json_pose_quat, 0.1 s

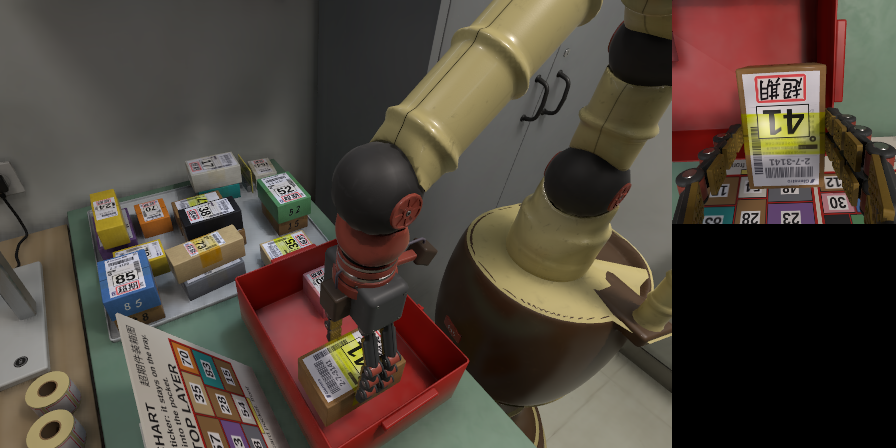R 519 139 193, 0 0 -100, -22 98 0, 80. Base. Camera 657 395 672, -28 -71 -65, -94 33 5
{"arm": {"position": [0.519, 0.139, 0.193], "rotation": [0.002, -0.110, 0.994, 0.000], "gripper": 0.080}, "base": [0.000, 0.000, 0.000]}

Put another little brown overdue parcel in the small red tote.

{"arm": {"position": [0.514, 0.134, 0.179], "rotation": [0.001, -0.114, 0.993, 0.000], "gripper": 0.074}}
